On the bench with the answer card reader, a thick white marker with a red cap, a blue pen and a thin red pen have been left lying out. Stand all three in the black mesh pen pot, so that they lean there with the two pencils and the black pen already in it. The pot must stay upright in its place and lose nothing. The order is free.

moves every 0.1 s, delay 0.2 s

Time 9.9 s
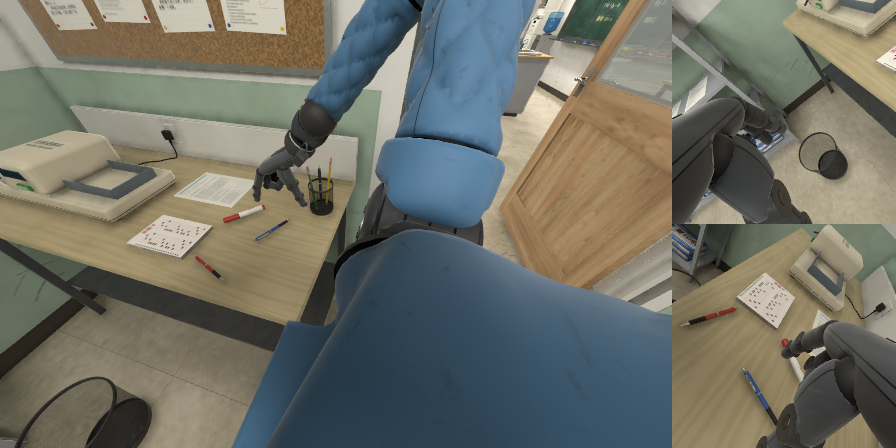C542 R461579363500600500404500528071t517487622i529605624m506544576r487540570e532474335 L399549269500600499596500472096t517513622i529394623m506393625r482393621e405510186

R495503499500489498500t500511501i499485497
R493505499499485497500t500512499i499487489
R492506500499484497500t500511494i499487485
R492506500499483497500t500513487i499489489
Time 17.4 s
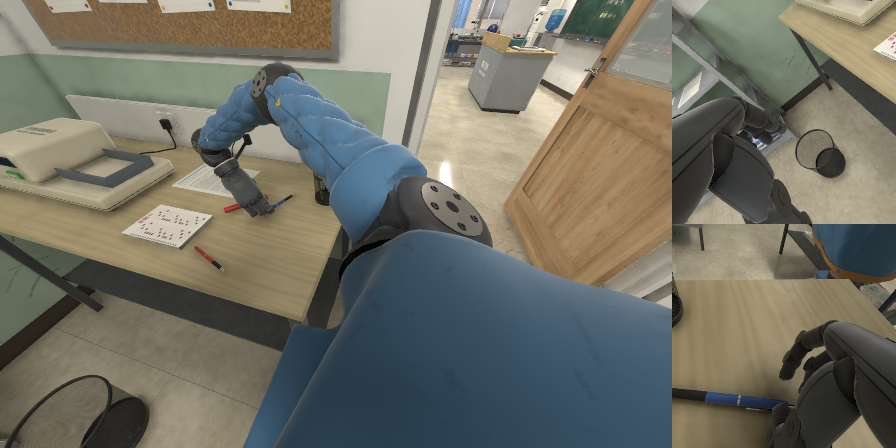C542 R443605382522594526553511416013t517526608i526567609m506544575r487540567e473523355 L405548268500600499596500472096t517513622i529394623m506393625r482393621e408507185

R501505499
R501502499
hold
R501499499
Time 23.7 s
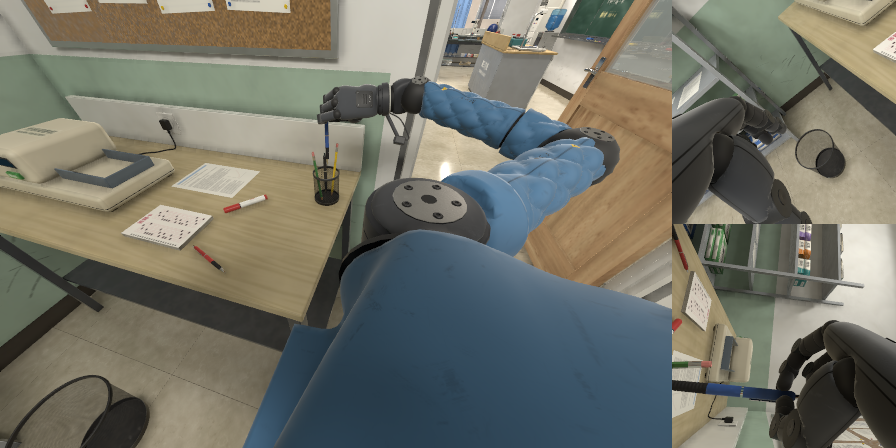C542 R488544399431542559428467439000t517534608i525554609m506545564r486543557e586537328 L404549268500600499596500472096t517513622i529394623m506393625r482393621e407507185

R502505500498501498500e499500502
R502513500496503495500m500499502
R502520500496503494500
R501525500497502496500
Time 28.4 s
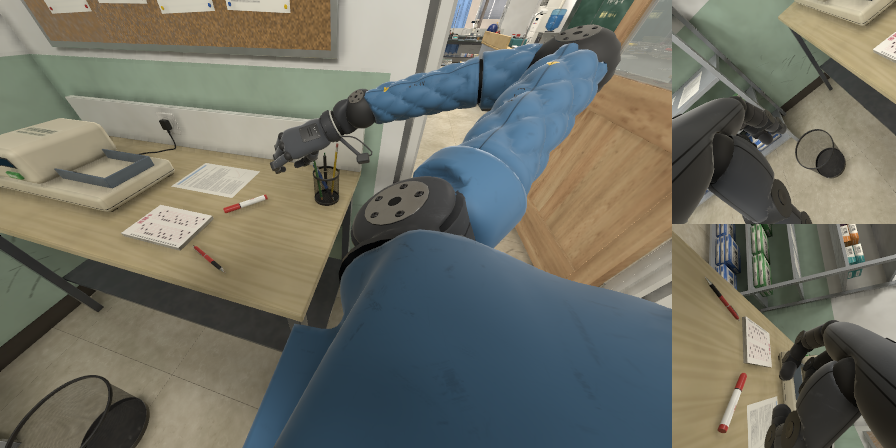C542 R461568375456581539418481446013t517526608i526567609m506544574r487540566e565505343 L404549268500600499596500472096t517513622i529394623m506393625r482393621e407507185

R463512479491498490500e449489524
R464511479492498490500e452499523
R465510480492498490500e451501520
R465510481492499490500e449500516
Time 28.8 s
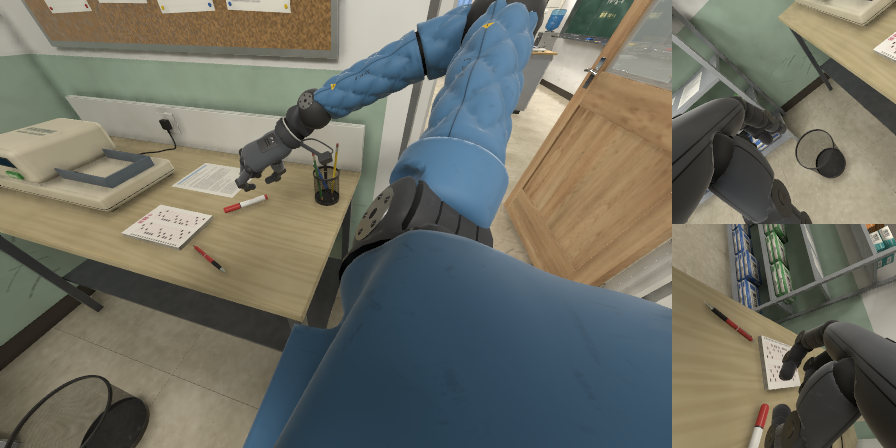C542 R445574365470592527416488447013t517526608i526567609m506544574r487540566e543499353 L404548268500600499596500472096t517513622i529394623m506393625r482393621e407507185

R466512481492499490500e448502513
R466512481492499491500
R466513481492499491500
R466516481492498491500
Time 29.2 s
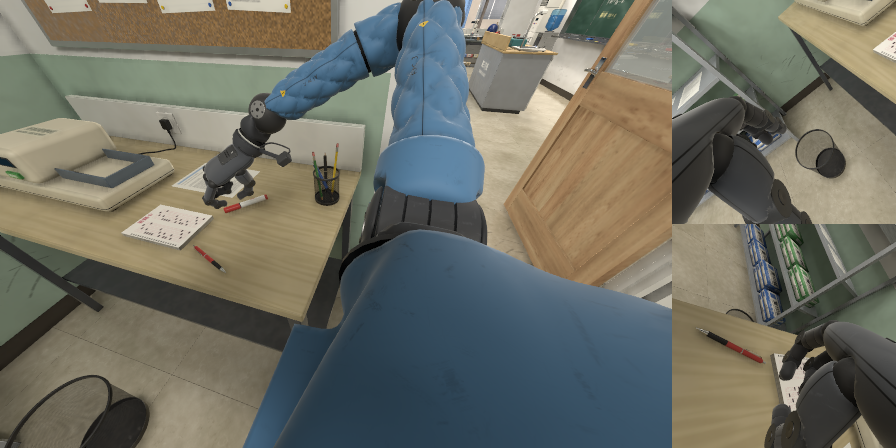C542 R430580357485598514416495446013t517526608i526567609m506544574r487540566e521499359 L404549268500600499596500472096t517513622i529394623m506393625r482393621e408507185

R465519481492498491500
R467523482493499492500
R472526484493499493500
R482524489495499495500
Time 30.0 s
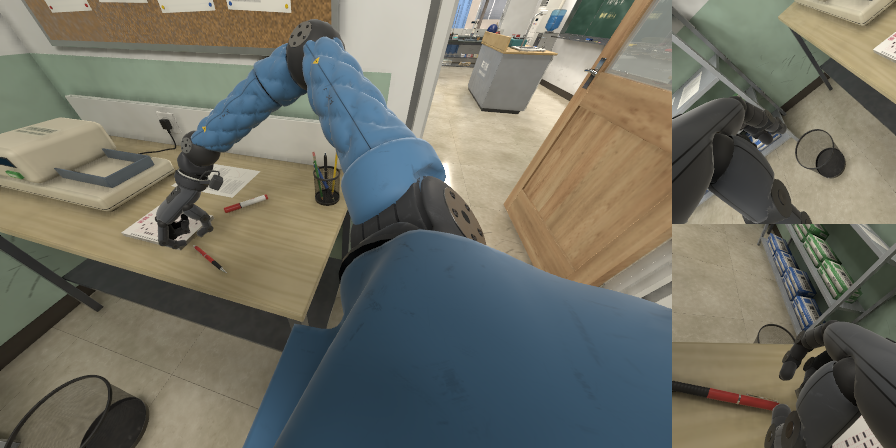C542 R408599345507600495418503444013t517526608i526567609m506544574r487540566e488510359 L405549268500600499596500472096t517513622i529394623m506393625r482393621e408507185

R501498499
hold
R501500499
R500508499
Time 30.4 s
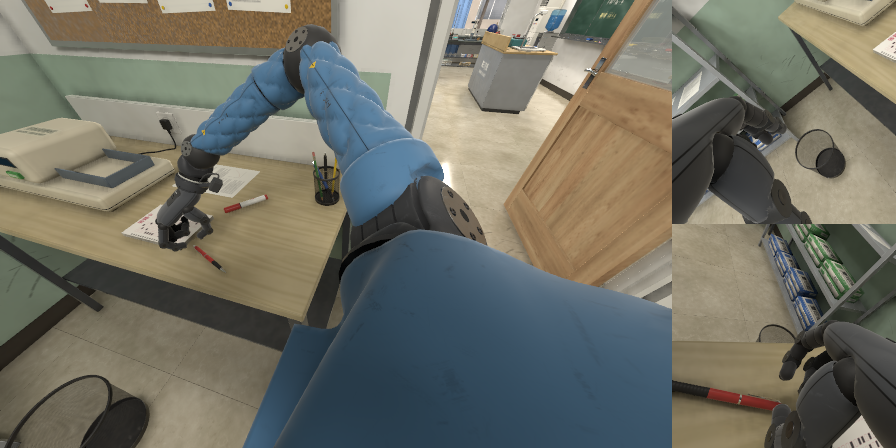C542 R408599345507600495418503444013t517526608i526567609m506544574r487540566e488510359 L405549268500600499596500472096t517513622i529394623m506393625r482393621e408507185

R499516499e493516503
R499516499
R500512500
R500508499500500501500
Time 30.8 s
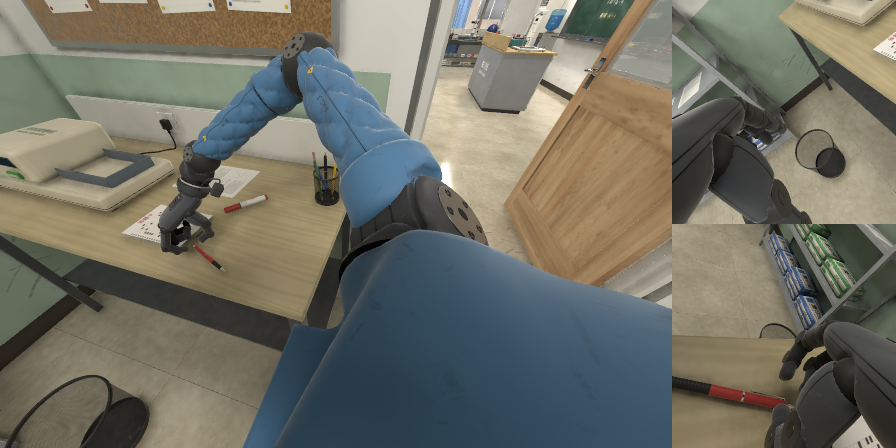C542 R407605345508600495418503443013t517526608i526567609m506544574r487540566e486515360 L404549268500600499596500472096t517513622i529394623m506393625r482393621e408507185

R501505499
R501501499
hold
hold
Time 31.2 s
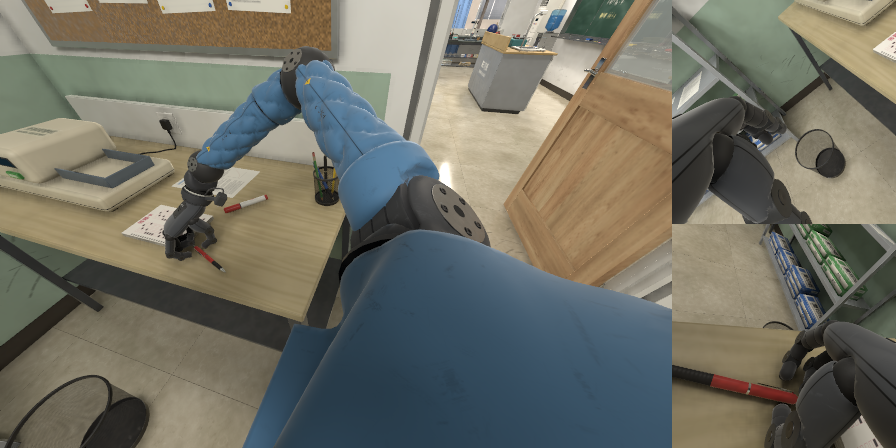C542 R407608345507600495418503443013t517526608i526567609m506544574r487540566e485517360 L404549268500600499596500472096t517513622i529394623m506393625r482393621e408507185

R501500499
Ri500501500
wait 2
R501500499t500505500i500496501
hold
Ri500496500
Ri499495500
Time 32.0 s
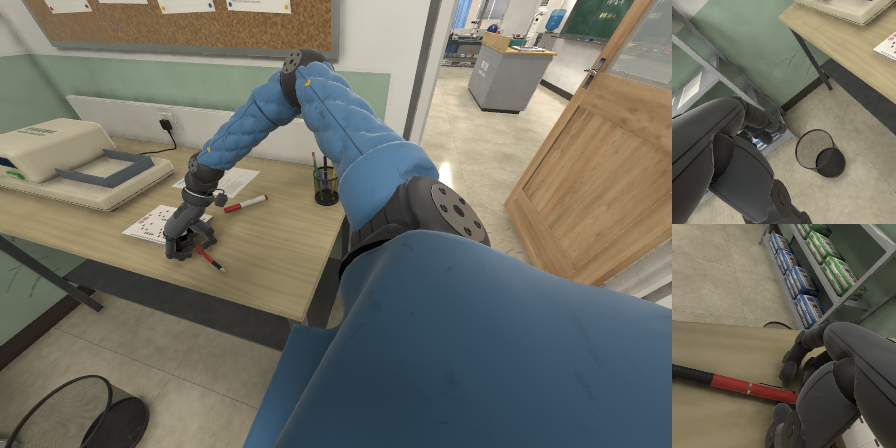C542 R407608345507600495418502443009t517529608i526564609m506544574r487540566e485517360 L404549268500600499596500472096t517513622i529394623m506393625r482393621e408507185

Rt500501500
Rt500501500i500496500
Rt500502500i500496500
Rt500503500i500496500
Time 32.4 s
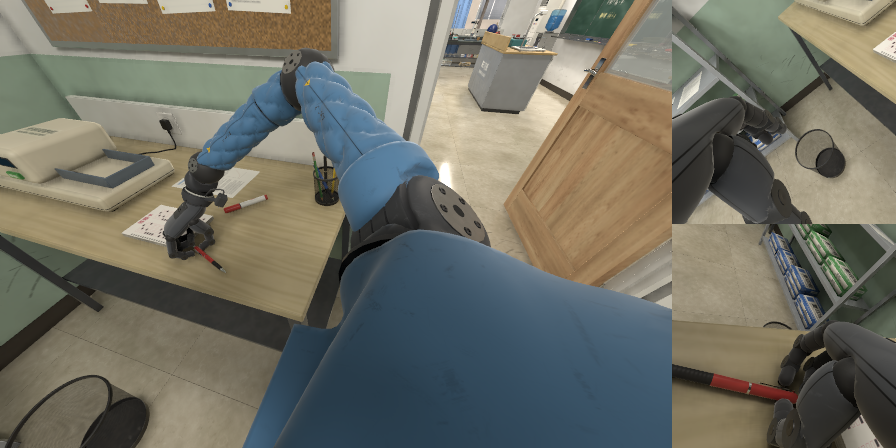C542 R407609345507600495418503443004t517531607i525559608m506544574r487540566e485517360 L404549268500600499596500472096t517513622i529394623m506393625r482393621e408507185

Rt500504501i500496501
Rt500500499i500500501
Rt501503498i500498498m500500499r500500499
Rt501505497i500495496m500500497r500500497
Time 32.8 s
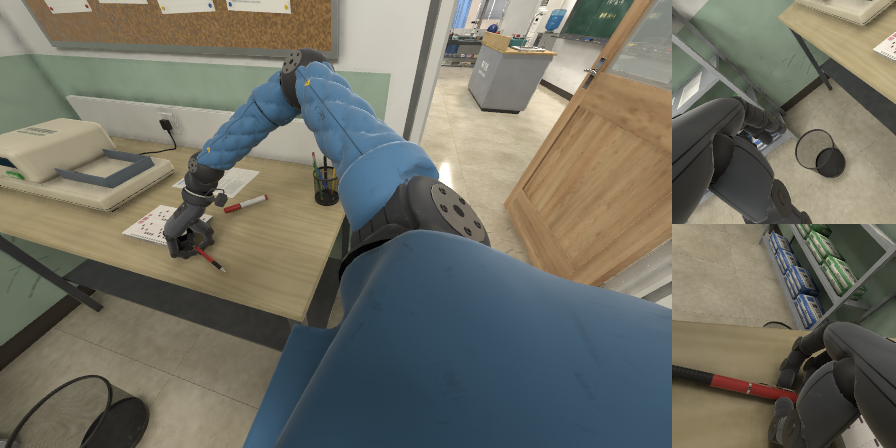C542 R407608345507600495418503443001t517532608i525556609m506544574r487540566e485517360 L404549268500600499596500472096t517513622i529394623m506393625r482393621e407507185

Rt501507498
Rt501507498i500494498m500500497r500500497
Rm500500497r500500497
Rt501506498m500500497r500500497
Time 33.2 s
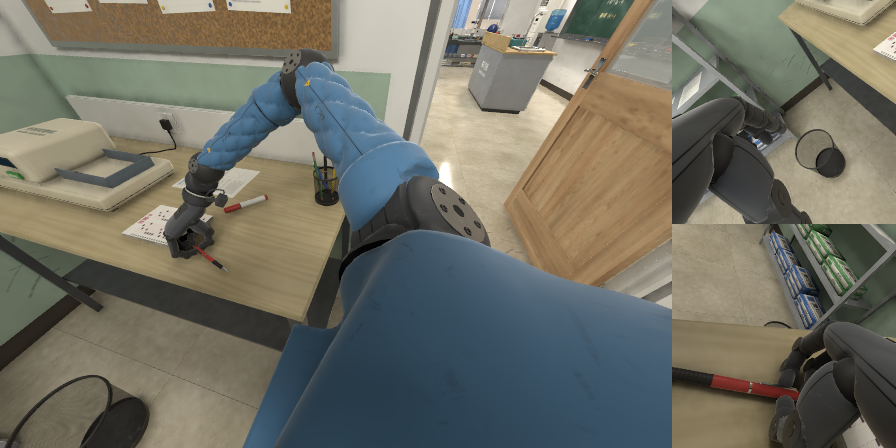C542 R407609345507600495418503443000t517534606i525555607m506544571r487540563e485517360 L404549268500600499596500472096t517513622i529394623m506393625r482393621e408507185

Rt501507498i500494498m500500497r500500497
R501496499m500500497r500500497
R501489499
R502478499502500501500m500500497r500501498
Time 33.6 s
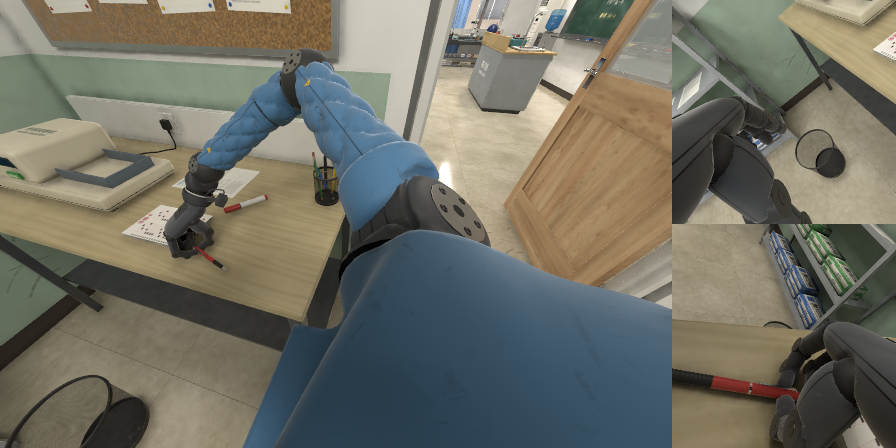C542 R407608345507600495418503443000t517534607i525554608m506544567r487540560e485517360 L404549268500600499596500472096t517513622i529394623m506393625r482393621e408507185

R504467499504501504500
R508458501506501506500
R515453504508501508500m500501498r500501499
R520451507510501510500
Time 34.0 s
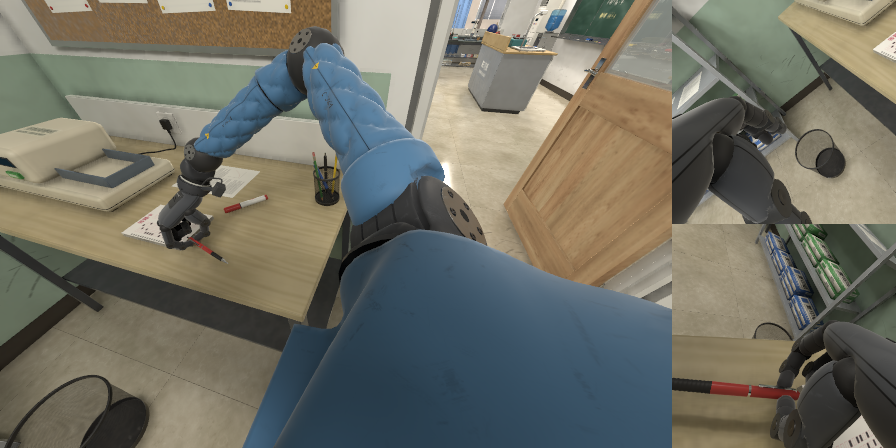C542 R408596345502600500417501444000t517535607i525554608m506544565r487541558e492507359 L404549268500600499596500472096t517513622i529394623m506393625r482393621e408507185

R524452509511502511500
R527454510511502511500
R529455511512502511500e548477487
R531457513512502511500e550482485
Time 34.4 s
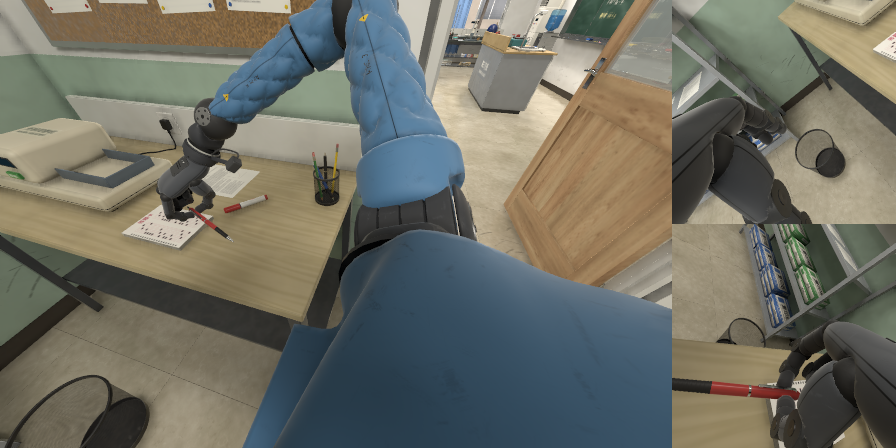C542 R418575350485598516416496446000t517535607i525554608m506545563r487542557e512493355 L404549268500600499596500472096t517513622i529394623m506393625r482393621e408507185

R533460514512502512500
R537464516513502512500
R540468518513502512500
R542473520513502512500
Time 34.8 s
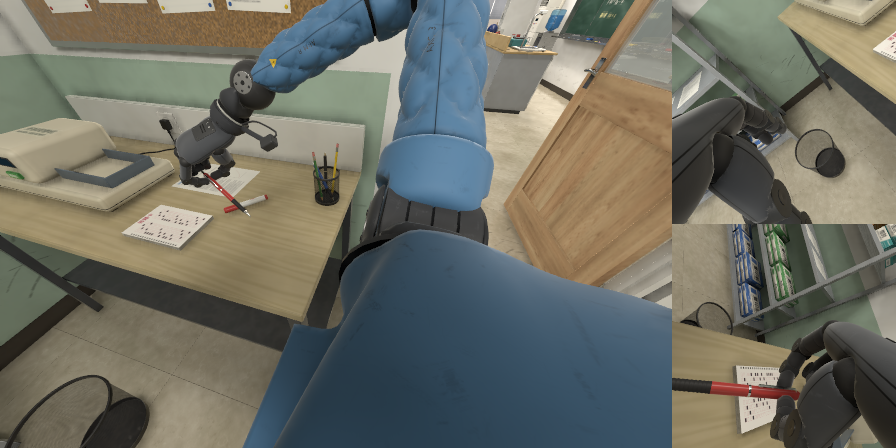C542 R431558357468589534415489448000t517535607i525554608m506545563r487542557e537487347 L404549268500600499596500472096t517513622i529394623m506393625r482393621e407507185

R543477521513502511500
R542481521513502511500
R542484520512502511500
R542487520511502510500
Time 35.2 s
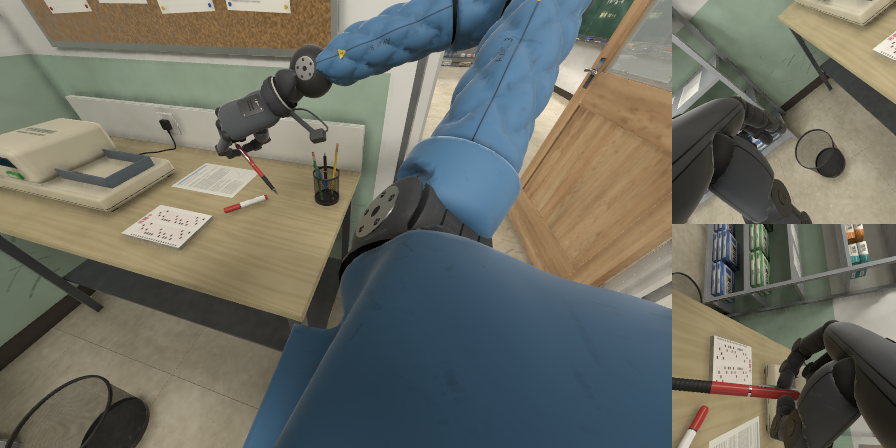C542 R449548366454573550417483447000t517535607i525554608m506545563r487542557e562496339 L404549268500600499596500472096t517513622i529394623m506393625r482393621e407507185

R542490521511502510500
R542492522511503510500
R544492522511503510500
R545493522511502510500
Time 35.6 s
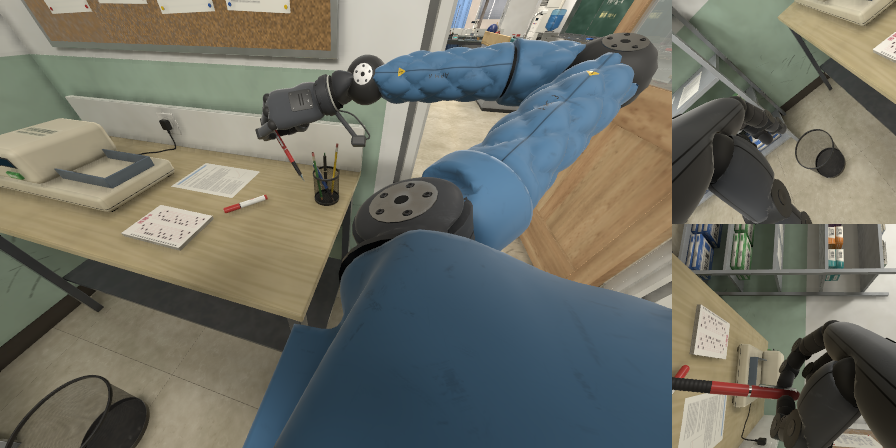C542 R466543376444555562418478447000t517535607i525554608m506545563r487542557e582518330 L404549268500600499596500472096t517513622i529394623m506393625r482393621e407507185

R545495524511502510500
R544496527511502510500
R537501531510502510500
R526507535509502509500e488551505
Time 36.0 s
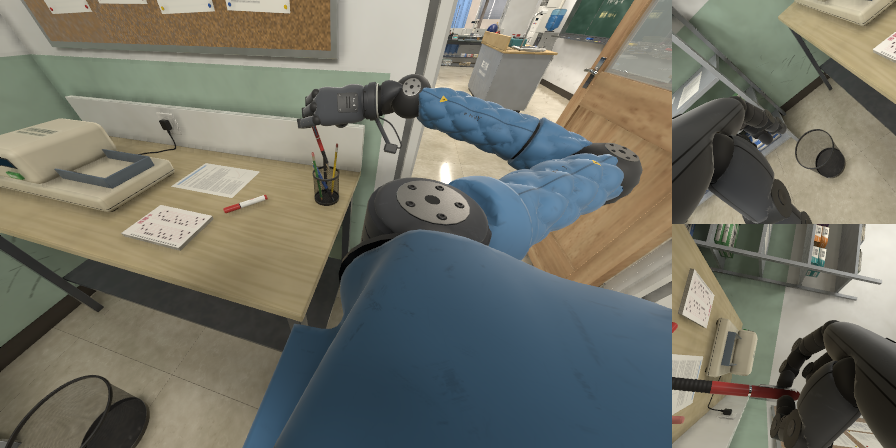C542 R485541387439535571421474445000t517535607i525554608m506545563r487542557e589547320 L404549268500600499596500472096t517513622i529394623m506393625r482393621e407508185

R510510530507501507500e487533510
R496510520504501504500
R493506510
hold
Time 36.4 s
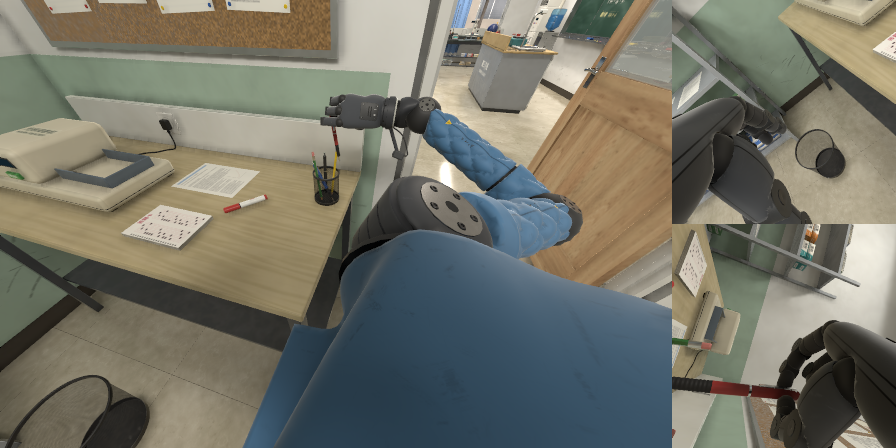C542 R491544400437520575423471443000t517535607i525554608m506545563r487542557e584562323 L404549268500600499596500472096t517513622i529394623m506393625r482393621e407507185

R501499499
hold
hold
R501503500499503501500
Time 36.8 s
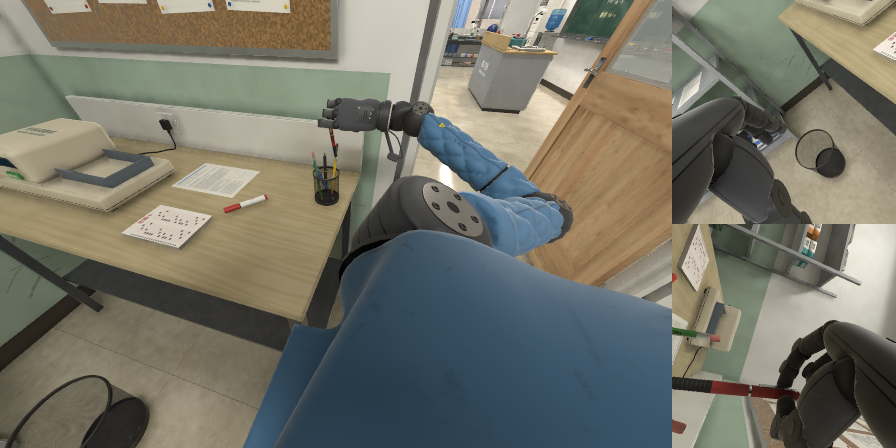C542 R490545401437520575423472443000t517535607i525554608m506545563r487542557e584562324 L404548268500600499596500472096t517513622i529394623m506393625r482393621e407507185

R501510501497506503500
R502515500496507503500
R501516499497506503500e505497492
R500516499498505503500e509479495 Le500501500
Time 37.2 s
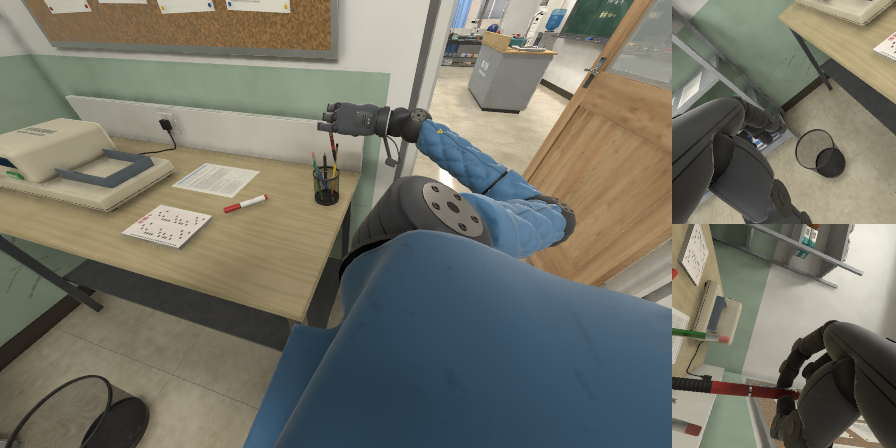C542 R490550402442521579420467450000t517535607i525554608m506545563r487542557e585564321 L404548268500600499596500472096t517513622i529394623m506393625r482393621e407507185

R501522500498504501500e509475497
R502529500e504487499
R502531499e499498502
R501532499e498506501
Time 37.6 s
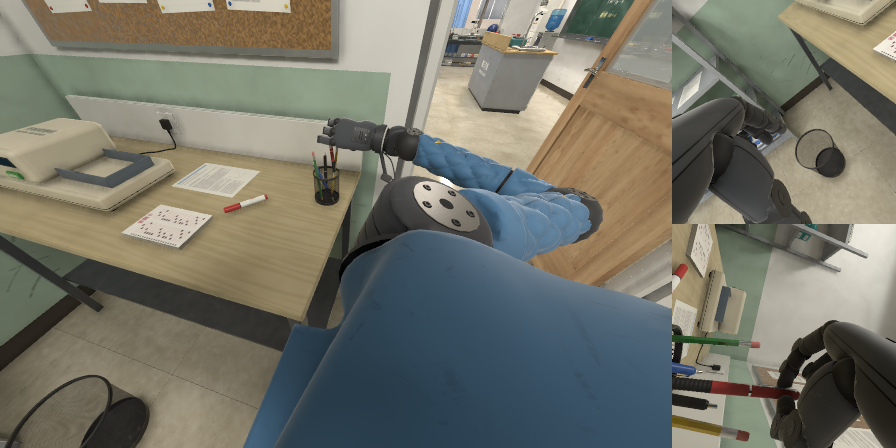C542 R490560402446522581418464456000t517535607i525554608m506545563r487542557e588557319 L404548268500600499596500472096t517513622i529394623m506393625r482393621e407507185

R500527499e498507501
R501523498e497508502
R501517499e498505502
R500511499e499502502
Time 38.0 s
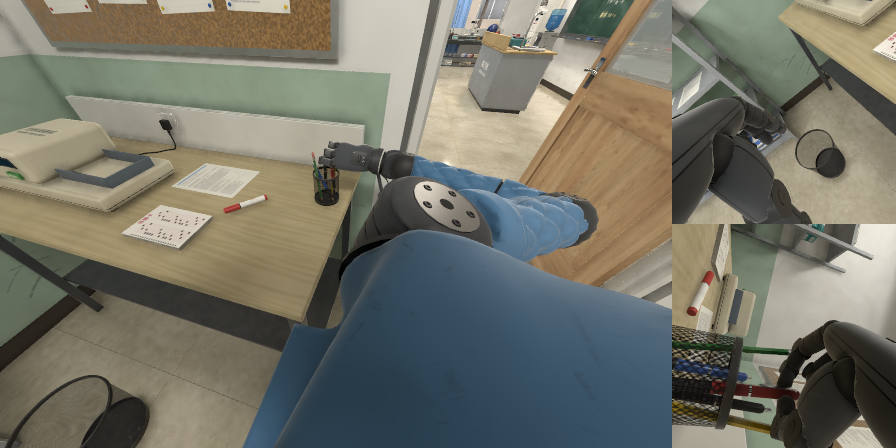C542 R490574402446522581418464456000t517535607i525554608m506545563r487542557e587560319 L404549268500600499596500472096t517513622i529394623m506393625r482393621e407507185

R500504499
R501501499
hold
hold
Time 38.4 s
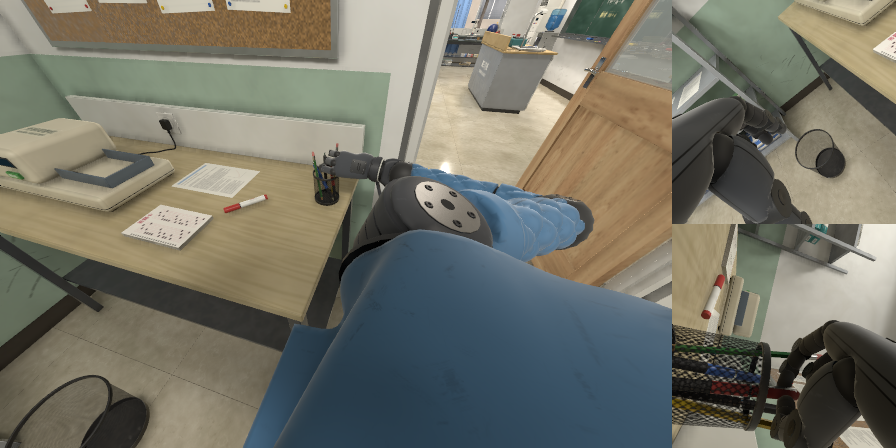C542 R491577402446522581418464455000t517535607i525554608m506545563r487542557e587560319 L404548268500600499596500472096t517513622i529394623m506393625r482393621e407507185

R501498499r500501500
R502498499t501502499i500498499
Rt500499500i500501500r500499500
Rt500499500r500499500
R501498499t500498500i500502500
Rt500498500i500502500
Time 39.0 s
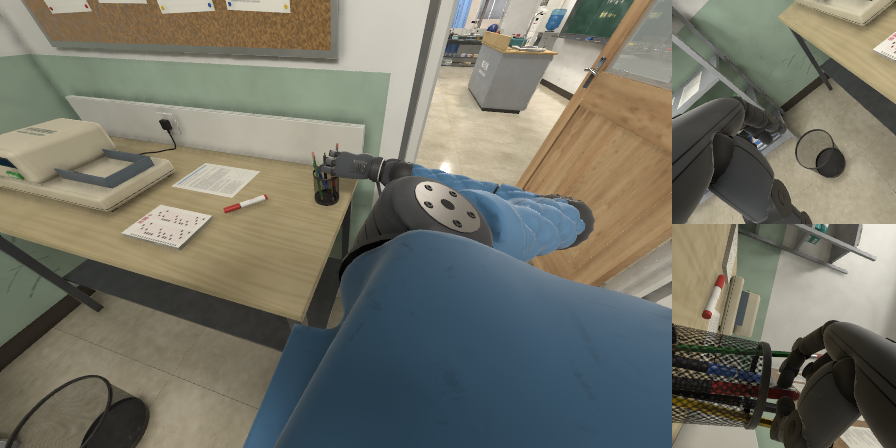C542 R491577402446522581418464455001t516533607i525555608m506545563r487542557e587560319 L404548268500600499596500472096t517513622i529394623m506393625r482393621e407507185

R501498500t500498500i500502500
R501497500i500503500m500500501r500500501
R501492499t500501500i500503500m500499505r500499505
R501485498t501501500m500498507r500498506
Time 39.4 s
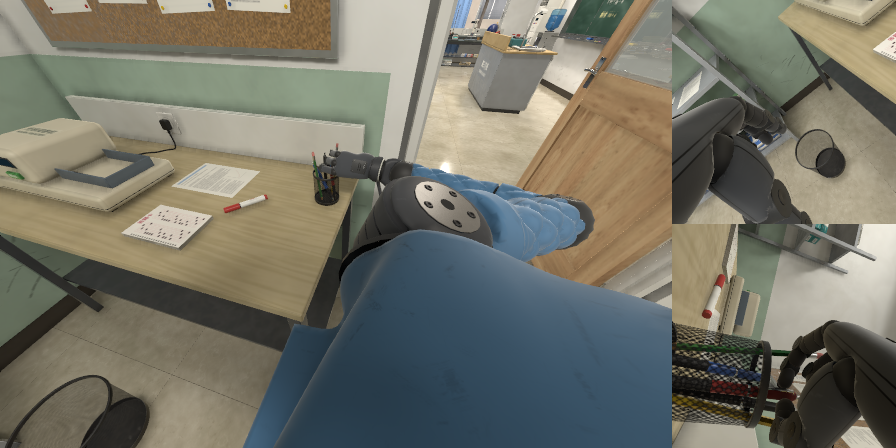C542 R491577403446522581418464456004t516531607i525558608m506545563r487542557e587560319 L404548268500600499596500472096t517513622i529394623m506393625r482393621e407507185

R501476498m500499508r500499506
R501469498m500500506r500500505
R502466495m500501504
R505467493r500500502e506469498
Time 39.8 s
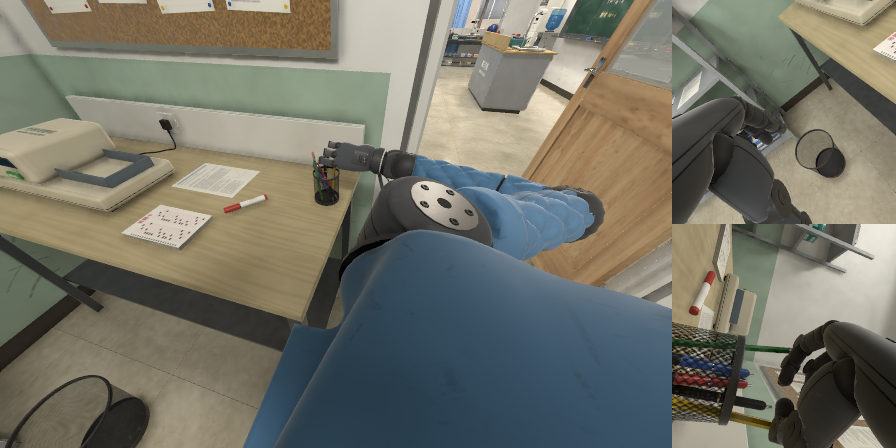C542 R491568402446522581418464455003t517532607i525560609m506543572r487540564e588554319 L404548268500600499596500472096t517513622i529394623m506393625r482393621e407507185

R506473491m500500502r500500501e505457498
R505481491e501447501
R504486494e497447502
R503491497e496468503
